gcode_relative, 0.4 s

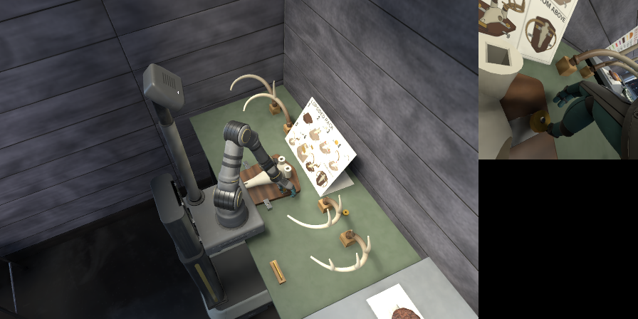R 366 56 40, -1 -1 -100, 58 -82 0, 38, tips 7 16 104, 20 66 105, 6 67 106. Base. Camera -71 -711 1460, 17 59 -79, 92 -39 -9

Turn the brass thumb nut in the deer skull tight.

G91 G1 X0.1 Y0.4 Z-0.1 A0.0 B0.0 C0.0 S59.5
M100 (thumb) 3.3 -1.7 -1.1
